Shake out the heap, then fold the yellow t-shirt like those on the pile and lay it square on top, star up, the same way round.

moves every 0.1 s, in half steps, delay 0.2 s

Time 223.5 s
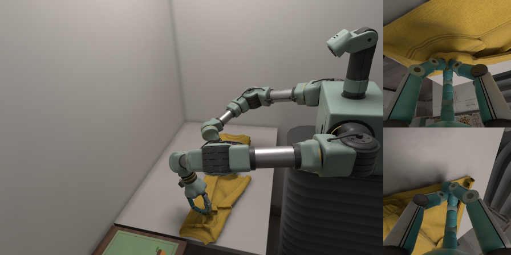C529 R537706508545584471542451423001t500499645i511492647m509506640e570630555 L499702445535592482530507595002t500509646i508495646m493498647e514610405

hold
L504498498500500500500
Ri489506498
L504496498
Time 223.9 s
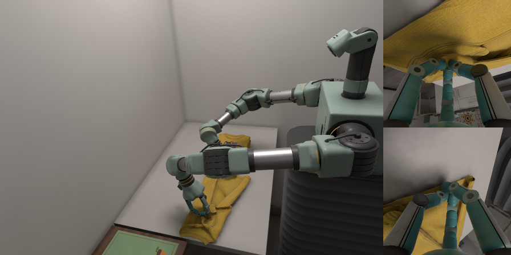C529 R536707509547583469537450421001t500499645i511492647m508506640e569631553 L498705446537591481533507594002t500509646i508495646m493498647e514616409

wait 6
Rt500498500
hold
Rt500499500i488506497m491497504
hold
hold
Rt500499501
hold
Rm491498504
hold
Rt500498500
R506494498502498504500t500496501i492502498m492503504
R509486496502494510500t500487502i500507499m484508506
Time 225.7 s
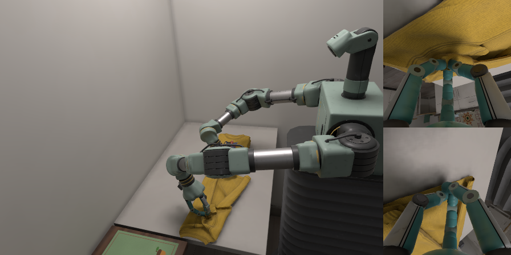C529 R536707509547583470537450421001t500498645i511491647m508506639e569631553 L498705446537591481533507594002t500509646i508495646m493498647e514616409

R515478494505490517500t500478503i509512501m476513507
R519472494505486522500t500478503i512515501m476512505
R520472491506484524500t500485501i508514501m482503502
R521474493506482526500t500495500i504510500m490498501
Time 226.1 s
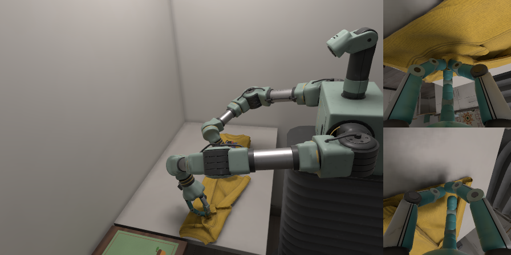C529 R537705508542586473543454422017t500483647i515498647m492515645e570630556 L498705446537591481533507594002t500509646i508495646m493498647e514616409

R524476490506482526500i501507500
R527478491509482527500m499498500
R528480488509482527500m500498500
R528482488511482526500t500501500
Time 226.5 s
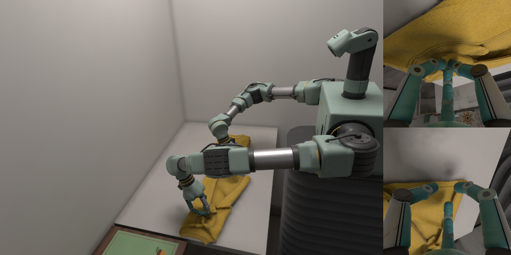C529 R541701507531593480557465426034t500474647i521510647m479515646e574626561 L498705446537591481533507594002t500509646i508495646m493498647e514616409

R529484486511482526500
R528486484513482525500m500499500
R528488479512482523500
R526490480511482521500i500501499m500499500
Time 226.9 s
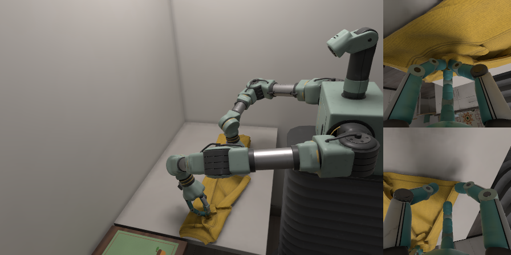C529 R544699506519597488568478430033t500475647i521511647m479514646e577623565 L498705446537591481533507594002t500509646i508495646m493498647e515616409

R526492480511484521500
R525494481510486519500i500501500
R522496484509488516500
hold
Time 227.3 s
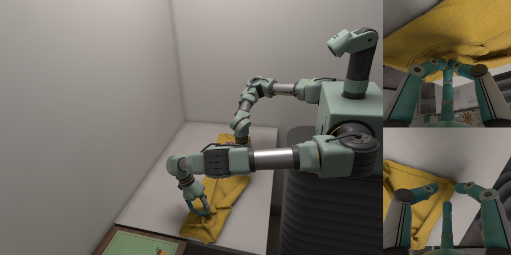C529 R549698503505600497578494438033t500475647i521512646m479513646e577620565 L498705446537591481533507594002t500509646i508495646m493498647e514616409

hold
hold
hold
hold
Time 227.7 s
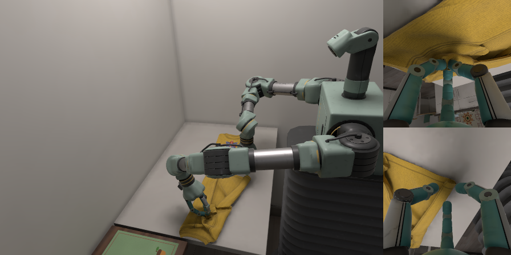C529 R550698501500600500581500441033t500475647i522512647m479513646e576620564 L498705446537591481533507594002t500509646i508495646m493498647e514616409

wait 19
R501498497
R502504495
R501512491
R501520487
R499524487
R500526489502500499500
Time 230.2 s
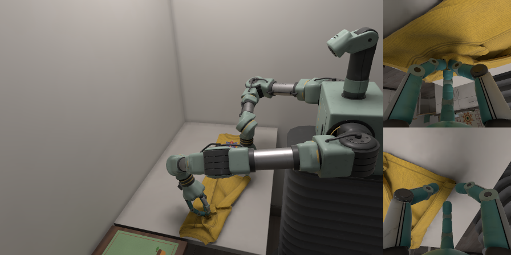C529 R550699501500600500581500441033t500475647i522512647m479513646e575621564 L498705446537591481533507594002t500509646i508495646m493498647e514616409

R501526491e490514487
R501526493
R500526496
R502524499
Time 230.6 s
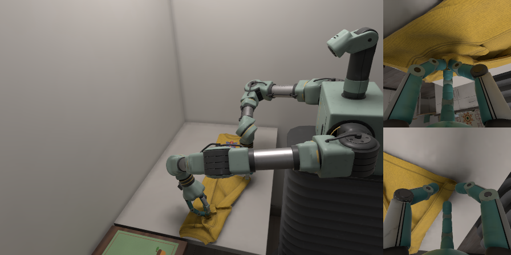C529 R550703499500600500581500441033t500475647i521512647m479512646e574624561 L498705446537591481533507594002t500509646i508495646m493498647e514616409

R502522499
hold
R502506499
hold
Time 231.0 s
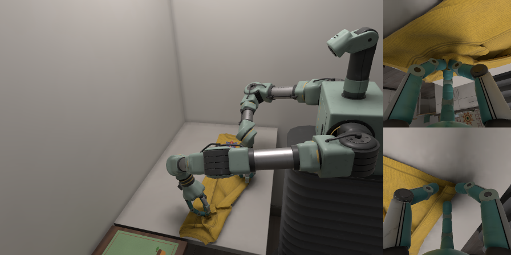C529 R550708499500600501581500441033t500475647i521512647m479513646e573626560 L498705446537591481533507594002t500509646i508495646m493498647e514616409

hold
R502498499
Rt500505500i497498500m502499501
Rt500506500i495497500m503498501
Rt500506500m504498501
Rt500506500i495497500m505497500
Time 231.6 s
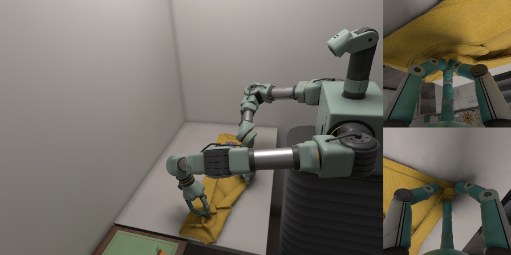C529 R550709498500600500581500441032t500476647i521512647m479512646e574627560 L498705446537591481533507594002t500509646i508495646m493498647e515616409

Rt500506500i495497500m505497500
Rt500506500i495497500m505497500
Rt500506500i495497500m505497500
Rt500506499i495497499m505497499
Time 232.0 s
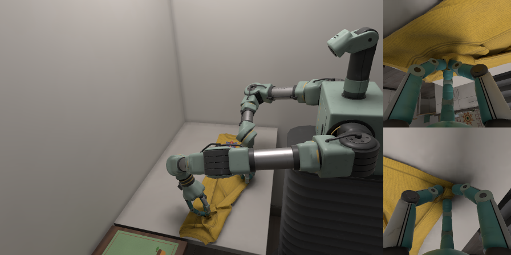C529 R550709498500600500581500441018t500484647i515509647m484509647e574627560 L498705446537591481533507594002t500509646i508495646m493498647e515616409

Rt500506499i494497499m506497499
Rt500506499i494497499
Rt500505500m505498500
Rt500506500i494496499m506497500
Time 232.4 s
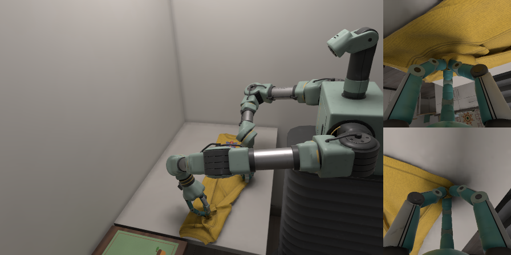C529 R550709498500600500581500441007t500491647i511506647m488506647e574627560 L498705446537591481533507594002t500509646i508495646m493498647e515616409

Rt500506497i492495496m507496496
Rt500519489i476486484m523487485
Rt500530479i465479469m534480470
Rt500533475i462476462m538478464
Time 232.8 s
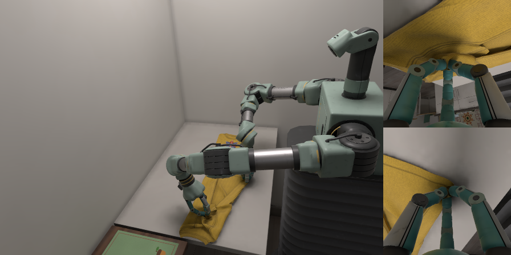C529 R550709498500600500581500441004t500493649i510507649m489506648e574627560 L498705446537591481533507594002t500509646i508495646m493498647e515616409

Ri463477463
Ri463477464
Rm537478465
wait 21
R502490499500498500500
R501480502500494500500
R499472503498492501500
R500470504498490501500
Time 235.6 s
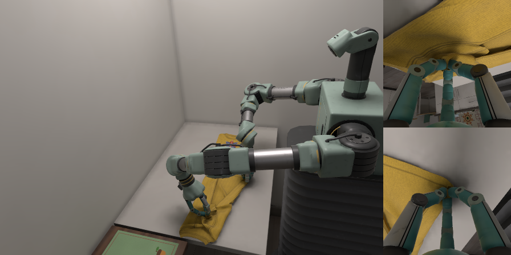C529 R550708499500600500581500441001t500494648i507506647m491506647e574627560 L498705446537591481533507594002t500509646i508495646m492498647e515616409

R498474505500488500500
R494476507500488500500
R491480508500486500500
R489482509500488500500
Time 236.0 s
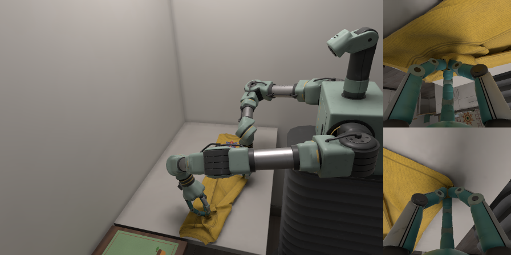C529 R549704499500600500585500447001t500494648i507506647m491506647e574624561 L498705446537591481533507594002t500509646i508495646m492498647e515616409

R487486510500488500500
R485490511500488500500
R483494511500488500500
R481496512500488500500
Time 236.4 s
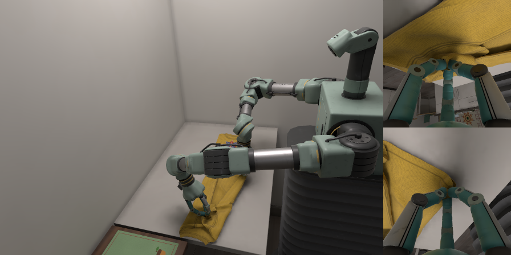C529 R547701501500600500588500452001t500494648i507506647m491506647e574620562 L498705446537591481533507594002t500509646i508495646m492498647e515616409

R479498513500488500500
R481500510501490502500
R488500507
hold
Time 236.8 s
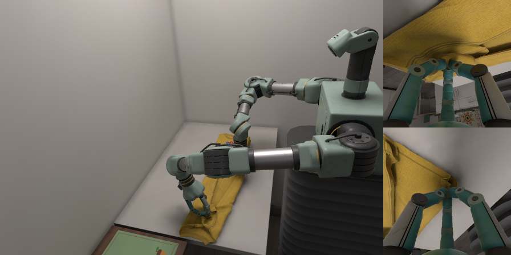C529 R544701503500600500591499459001t500494648i507506647m491506647e574619562 L498705446537591481533507594002t500509646i508495646m492498647e515616409

R500498500500498500500
hold
hold
hold
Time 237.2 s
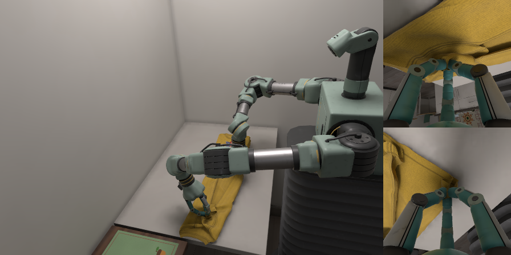C529 R542701504500600500592500461001t500494648i507506647m491506647e574619562 L498705446537591481533507594002t500509646i508495646m492498647e514616409

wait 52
R494498502
R487500505500498500500
R481502506500496500500
R479504507500494500500
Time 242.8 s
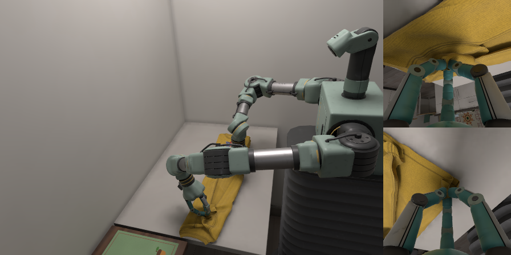C529 R542701504500600500592500462001t500494648i507506647m491506647e574619562 L498705446537591481533507594002t500509646i508495646m492498647e514616409

R479508507501494502500
R482512508501494502500
R483514507501494502500
R483516507500494500500
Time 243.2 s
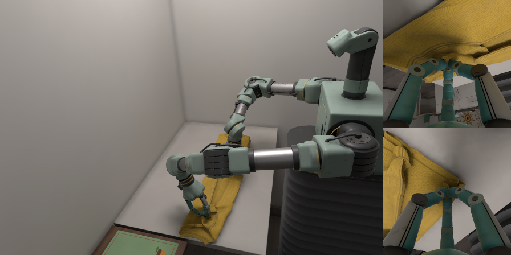C529 R538702506500600500593500464001t500494648i507506647m491506647e573619562 L498705446537591481533507594002t500509646i508495646m492498647e515616409

R485516506
R489516505500496500500
R494512502
hold
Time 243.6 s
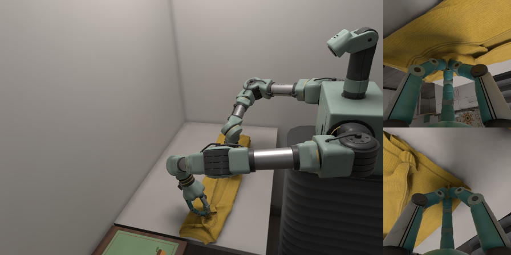C529 R534706507500600500595500467001t500494648i507506647m491506647e572620561 L498705446537591481533507594002t500509646i508495646m492498647e514616409

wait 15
Rt500532476 L502498499
Rt500525482i471481473m530482474 Lt500479486i473516477m530515474
Rt500504493i491493490m511493490 L499500498t500496495i491505492m510503490
Rt500486498i510504498m492504498 L499500498t500512500i509495500m491492498
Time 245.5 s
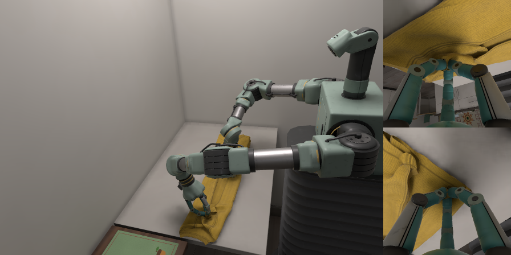C529 R534707507500600500595500468001t500494648i507506647m491506647e572621560 L498705446537591481533507594002t500509646i508495646m492498647e515616409

R500498500t500483500i514507500m488507500 L499500498t500516501i513492501m486489499
Rt500482501i516508502m486509502 L500500500t500516503i515491503m484488502
Rt500492501i509505502m492505502 L500500500498502501500t500507501i508495502m491494502
Rt500499500i503501500 L500500500t500501500m498499501
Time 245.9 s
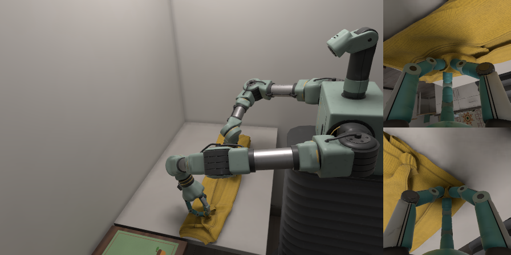C529 R534707507500600500595500468016t500482646i513508645m486507645e572621560 L497705446537591481533507594017t500518645i514492645m487493645e515616410

R502496499m501500500 L500498500i499500500
Ri499500500m501500500 L500498500500500500500t500497499i496502499m503502499
Lt500494498i492505497m507504497
Lt500493498i491505497m508505497
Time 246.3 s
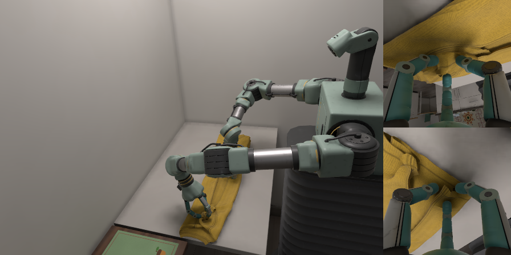C529 R534707508500600500595500468033t500475647i522512646m478512647e572621560 L497706446537591480533508594034t500525646i521488647m479487647e515617411

R502498499 Lt500496499i495503498m504503498
Lt500499500i499500500m501500500
Lt500501501i501499501m498499501
Li502499501
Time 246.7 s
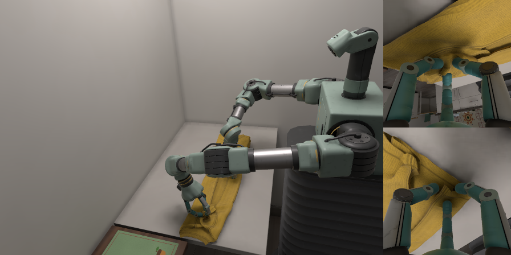C529 R533707508500600500595500468033t500475647i521512647m479512647e572621560 L497706446537591480533507594020t500519645i514492645m485491644e515617411

Lt500501501i502499501m498499501
R502488499502502499500 L500488500501500502500i502499501m498499501
R499472498502504499500 L496474502502500506500i502499501
R497456497500508500500 L493460503506498508500
R498452494499512503500 L490454502506498508500t500504501i505497501m496498501
R499452492497516503500 L489456500506498508500i505497501
R500454489495518504500 L487456501505500507500
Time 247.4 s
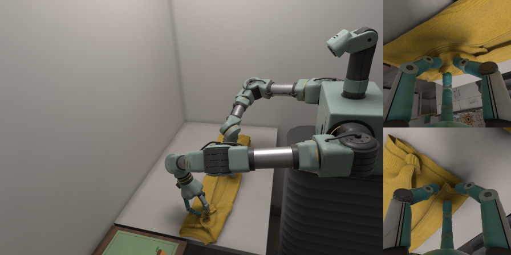C529 R533704508500600500594500467033t500475647i521512647m479512647e572619560 L496703447535592481533507594023t500520646i516491646m483490645e514614410

R501454487493520505500e506480508 L487456501507500506500
R499454483492522506500 L487456501506500504500t500501500
R501456478492522506500 L488458498506500504500
R502458473492522506500 L488460497504500505500
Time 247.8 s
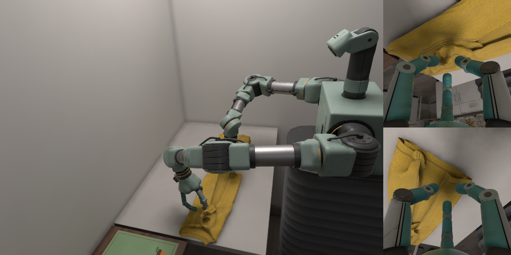C529 R533696506498600498590501457033t500475647i521512647m479512647e573616562 L493695448531594484532505595032t500524647i521488647m479488646e514608406

R503462471492522506500 L490464496504500505500
R504466468492522506500 L489468494505500507500
R505470465493520505500 L491472493506498504500
R505474465493520505500 L492476491506498504500
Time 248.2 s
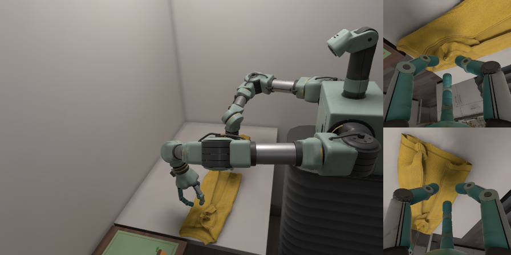C529 R532690502494600494585502447033t500475647i521512647m479512647e574614563 L491690448529595487532503595033t500524647i521488647m479488646e514604404

R506480463493518505500 L494480492506500504500
R507486465493518505500 L494484492504500505500
R507490471495512504500 L497490493
hold
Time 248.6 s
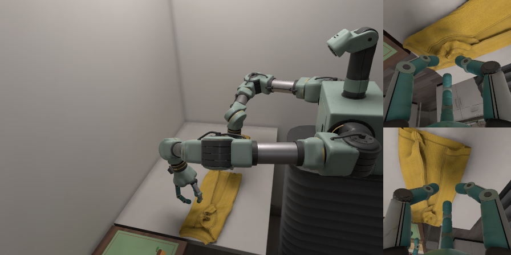C529 R533685496490599490576502435033t500475647i521512647m479512647e573614562 L488685446526596491531501595033t500524647i521488647m479488646e514601400

hold
hold
L506498498
L517500493502500504500
L529504488503500507500
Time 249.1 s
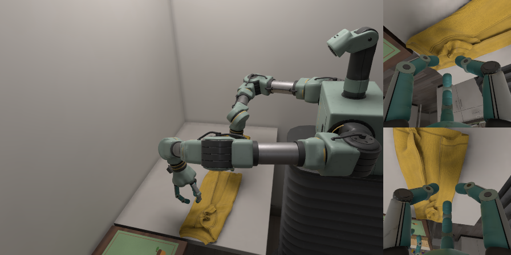C529 R533684492487599489573502431033t500475647i521512647m479512647e572615561 L488684446525597492531500595033t500524647i521488647m479488646e514600399

L541508483504500509500
L546512481505500511500
L546516481505500511500
L544520481505500511500
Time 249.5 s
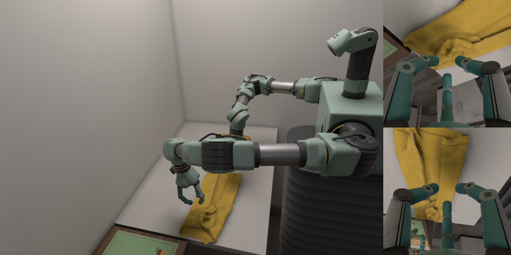C529 R533684492487599489573501431033t500475647i521512647m479512647e572615561 L491685444522597493531500595033t500524647i521488647m479488646e514599394

L543524484505500511500
L542528487505500511500
L540532487503500512500
L537536489504500514500
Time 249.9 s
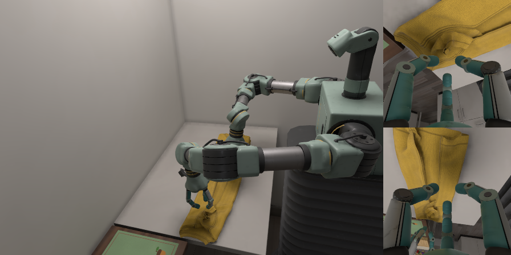C529 R533684492487599489573502431033t500475647i521512647m479512647e572615561 L498689441515599495531500595033t500524647i521488647m479488646e514599386

L535544490504500514500
L534552492505500513500
L527550497505500513500
L519542505505500511500
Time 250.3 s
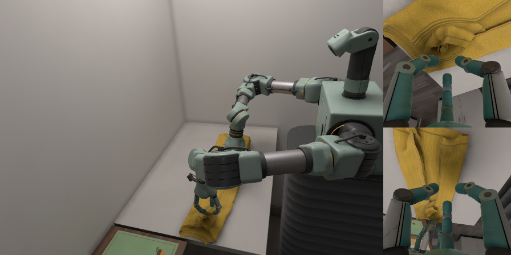C529 R533684492487599489573502431033t500475647i521512647m479512647e572615561 L504695439507600497531500595033t500524647i521488647m479488646e515601381

L500528522
L483516537502500504500
L470506547
L469500550
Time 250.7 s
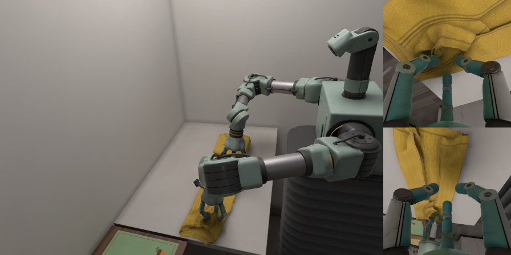C529 R533684492487599489573502431033t500475647i521512647m479512647e572615561 L507703440501600500531500595033t500524647i521488647m479488646e514606381

L470496547
L470496547
L471496545
L471498545
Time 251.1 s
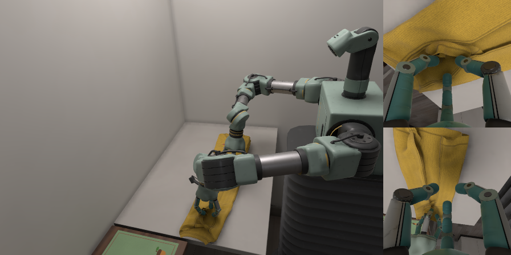C529 R533684492487599489573502431033t500475647i521512647m479512647e572615561 L502704448500600500531500595033t500524647i521488647m479488646e513608389

L472498542
L473498540
L475498539
L476498536
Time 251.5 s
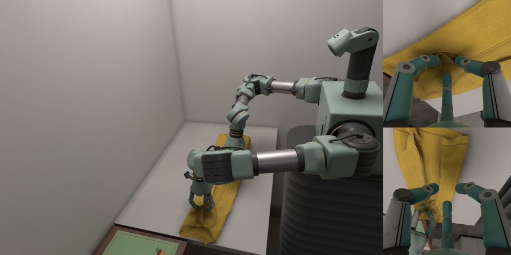C529 R533684492487599489573502431033t500475647i521512647m479512647e572615561 L496705456500600500531500595033t500524647i521488647m479488646e513610397

L477500534
L480500530
L487498521
hold
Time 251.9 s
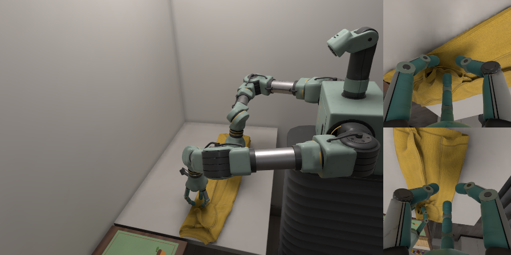C529 R533684492487599489573502431033t500475647i521512647m479512647e572615561 L492705462500600500531500595033t500524647i521488647m479488646e514612404

hold
hold
hold
L493476494498506496500
L487456490497512493500
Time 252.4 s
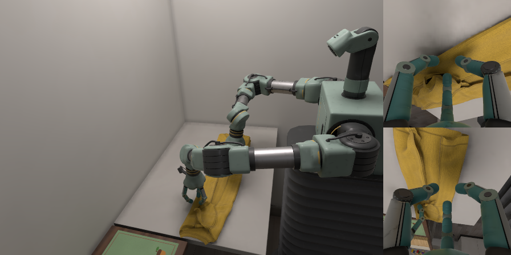C529 R533684492487599489573502431033t500475647i521512647m479512647e572615561 L490705465500600500531500595033t500524647i521488647m479488646e514613407

L480442483498518490500
L483444475497522488500
L480450463499524487500
L478456453499526487500
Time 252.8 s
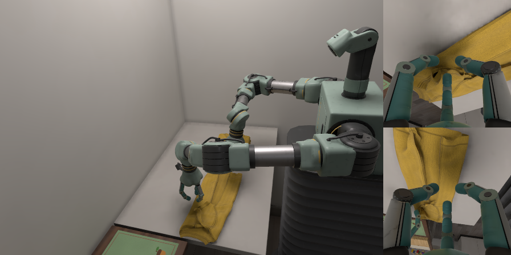C529 R533684492487599489573502431033t500475647i521512647m479512647e572615561 L487698464504600499538499592033t500524647i521488647m479488646e514610407

L473462442499528487500
L472466434499528487500
L471472427499528487500
L471478421500526489500
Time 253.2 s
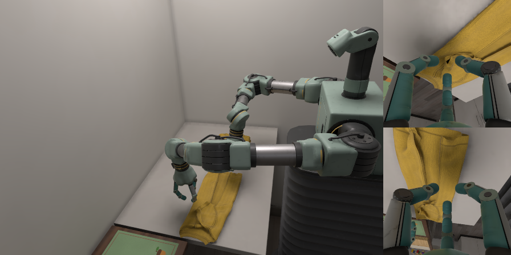C529 R533684492487599489573502431033t500475647i521512647m479512647e572615561 L483691456511599497552497585033t500524647i521488647m479488646e514606404

L473484420500526489500
L474490424501522491500
L484494448500516494500
hold
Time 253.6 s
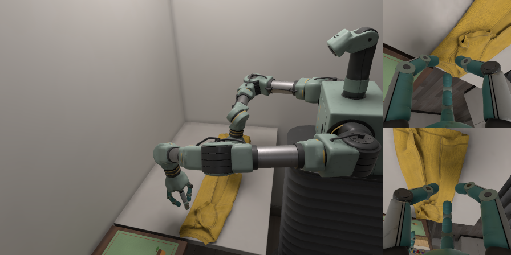C529 R533684492487599489573502431033t500475647i521512647m479512647e572615561 L478688442518598495565492576033t500524647i521488647m479488646e513604398

hold
hold
hold
hold
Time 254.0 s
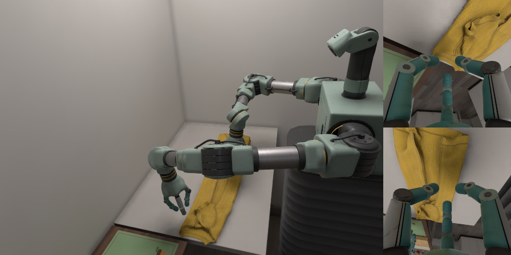C529 R533684492487599489573502431033t500475647i521512647m479512647e572615561 L476688437519598494568491572033t500524647i521488647m479488646e513604396

R493498473499504503500
R484498448 L503498497
R476498423497506503500 L503498497501502497500
R473498416497508503500 L500498496501504497500
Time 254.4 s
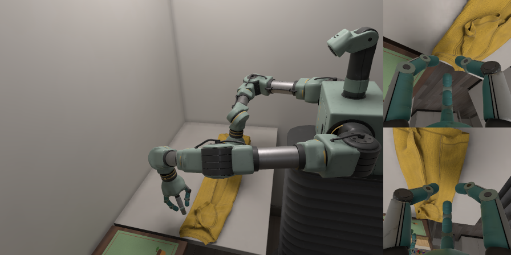C529 R533684490487598489572502431032t500475647i521512647m479512647e571615560 L476688438519598494568491573033t500524647i521488647m479488646e513604396

R468498409496508506500 L500498496500504496500
R467498407496508506500 L500500496499504498500
R468498405496508506500 L502500495499504498500
R467498406496510506500 L502500495499504498500
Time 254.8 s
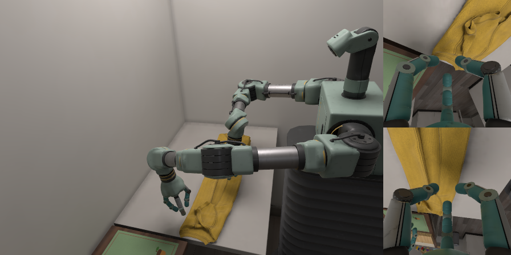C529 R527684476484598488569502428032t500475647i521512647m479512647e563617550 L476688437521598494569490571033t500524647i521488647m479488646e513605396

R466500404497510508500 L501500493501504497500
R464500405497510508500 L501502493501504497500
R466500404496510506500e467510407 L501504491501504497500
R465500406496510506500e472510408 L501504491498504496500
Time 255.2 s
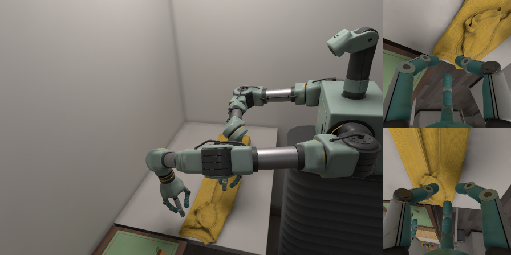C529 R521684459480597487565503424032t500475647i521512647m479512647e556619535 L476688436522597493571489569033t500524647i521488647m479488646e513605397

R465502408496508506500e477510410 L501504491498504496500
R467504412496508506500e482516412 L501506493
R468512418496510506500e488520414 L499510492
R469522422496510506500e493526416 L500516489
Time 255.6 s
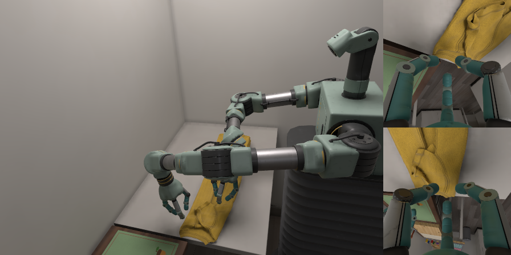C529 R514685443477596486560503420032t500475647i521512647m479512647e550621519 L475690434524597492572487568033t500524647i521488647m479488646e513607398

R470536428496510506500 L499522487
R471546432495510504500 L498526486
R472550440497508503500 L499528487
R477548447497508503500 L500524489
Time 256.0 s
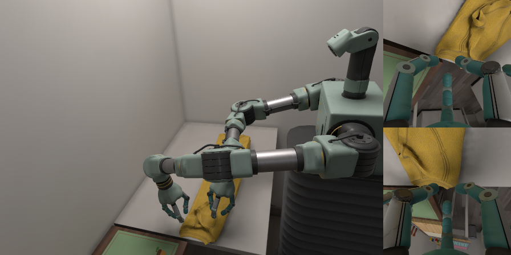C529 R509689430474595486556503417032t500475647i521512647m479512647e549624505 L474692433525597492573487568033t500524647i521488647m479488646e513609398

R485532465 L501516493
hold
hold
hold
